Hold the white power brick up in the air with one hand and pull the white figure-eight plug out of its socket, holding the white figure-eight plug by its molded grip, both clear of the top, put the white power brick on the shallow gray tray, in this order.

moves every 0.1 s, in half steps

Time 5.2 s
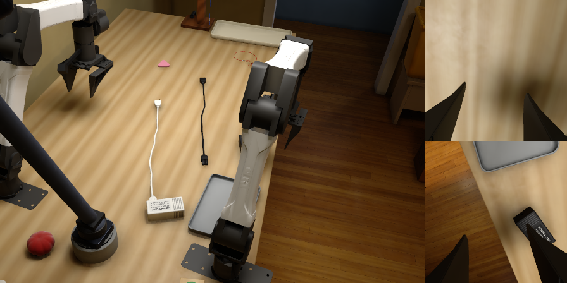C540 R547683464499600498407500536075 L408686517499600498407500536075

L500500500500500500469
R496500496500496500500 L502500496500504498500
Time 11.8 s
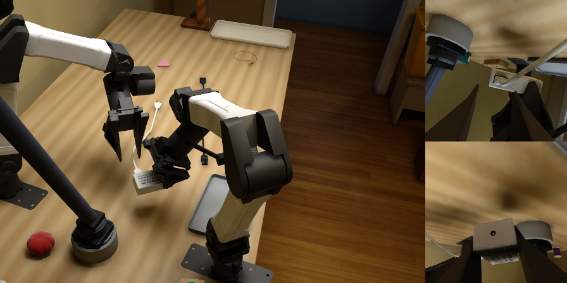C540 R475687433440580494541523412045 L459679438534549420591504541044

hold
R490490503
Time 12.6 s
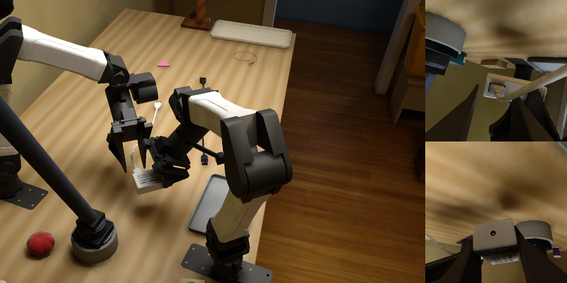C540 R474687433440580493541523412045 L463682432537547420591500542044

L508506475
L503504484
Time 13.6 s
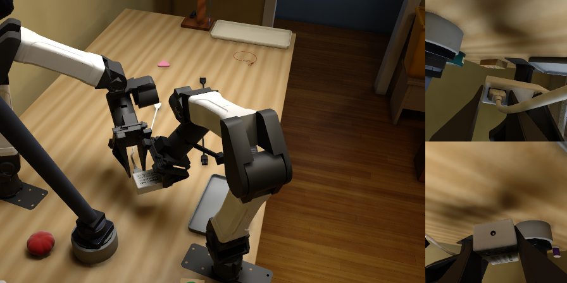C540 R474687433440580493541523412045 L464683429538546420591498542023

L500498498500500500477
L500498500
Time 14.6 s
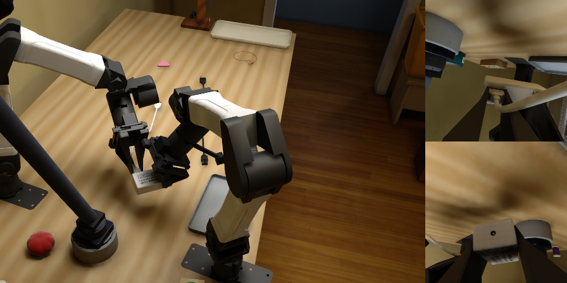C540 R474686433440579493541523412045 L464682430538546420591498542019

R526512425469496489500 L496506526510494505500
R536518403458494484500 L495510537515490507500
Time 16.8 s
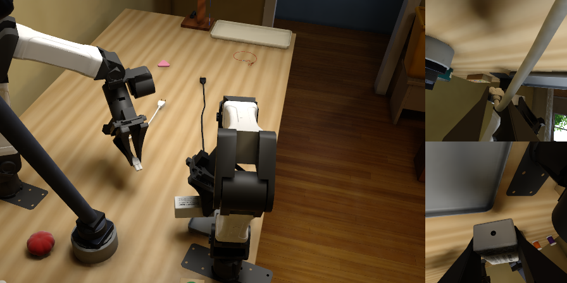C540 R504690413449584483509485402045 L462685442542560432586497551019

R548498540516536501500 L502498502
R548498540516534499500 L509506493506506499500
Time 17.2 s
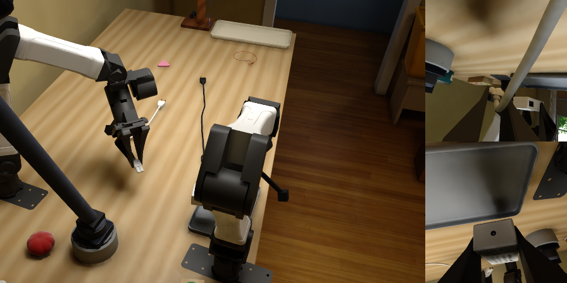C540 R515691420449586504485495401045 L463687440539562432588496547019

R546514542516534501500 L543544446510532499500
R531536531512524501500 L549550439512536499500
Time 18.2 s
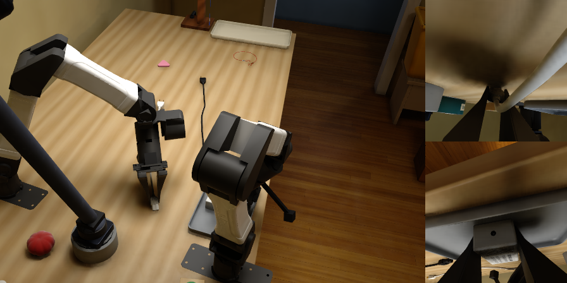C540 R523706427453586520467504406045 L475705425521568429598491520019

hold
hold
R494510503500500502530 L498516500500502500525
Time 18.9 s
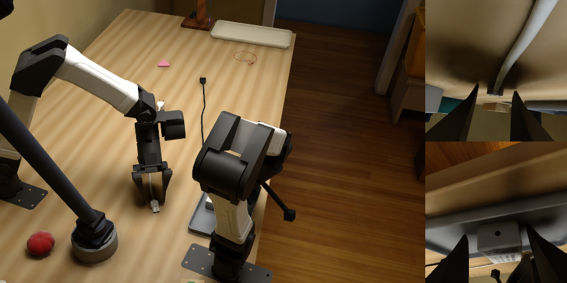C540 R523706428453586521467505406075 L475705426521567429598491520044

R493498493 L496502500
R495482492498498504500 L494488503
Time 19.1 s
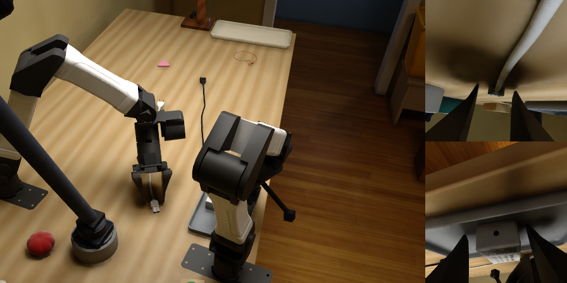C540 R523706427453586520467504406075 L474705426520568429598491520044

R499462494 L497468506
R508444499 L499446512502500500500
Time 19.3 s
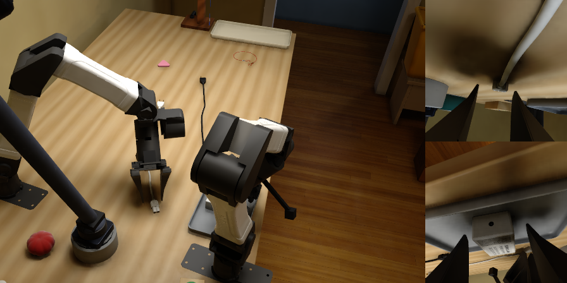C540 R523702426452585519468503405075 L474702426519568429598493519044

R510432499 L502430518
R510436497 L500434518
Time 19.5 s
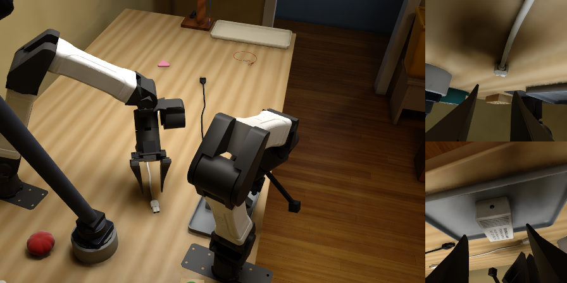C540 R524695426452585520468504405075 L474695428519568429598492519044

R508450497 L497450514
R504470498 L497472508
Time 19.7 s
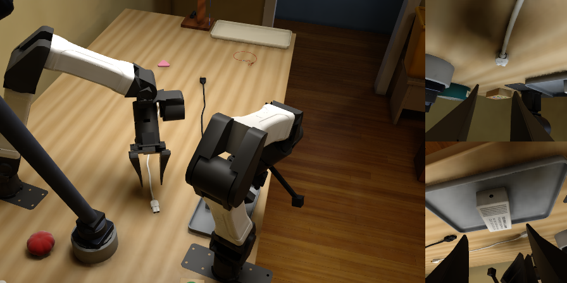C540 R525691426452585520468503405075 L473691429519568429598492519044

R500484500 L500486504
L502492504
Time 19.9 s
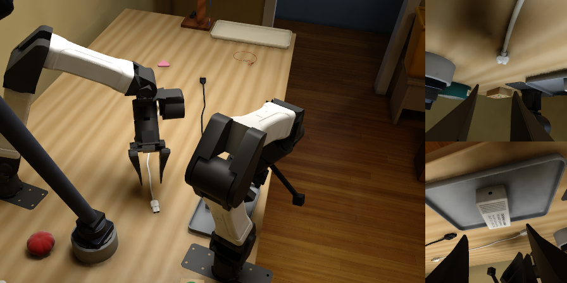C540 R525690425452585519468503405075 L473691429519568429598493519044

hold
hold
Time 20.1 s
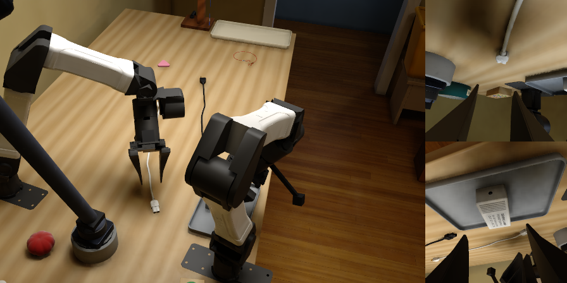C540 R525690425452585519468503405075 L473690430519568429598493519044

hold
hold
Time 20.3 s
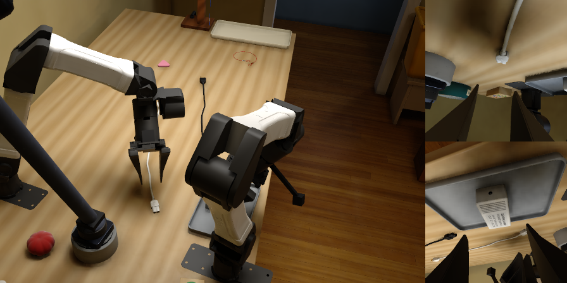C540 R525690425452585519468503405075 L473690430519568429598493519044

hold
hold
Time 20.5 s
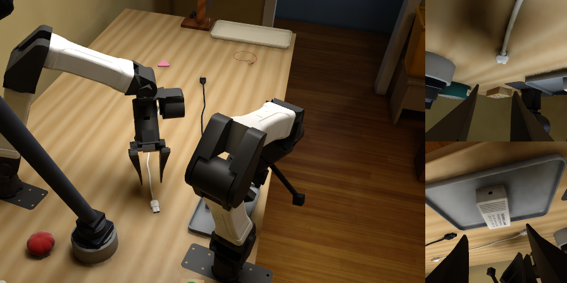C540 R525690425452585519468503405075 L473690430519568429598493519044

hold
hold
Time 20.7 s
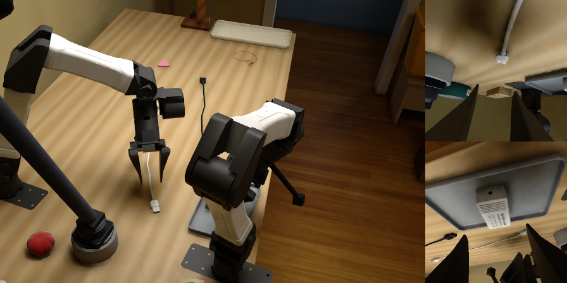C540 R525690425452585519468503405075 L473690430519568429598493519044

done
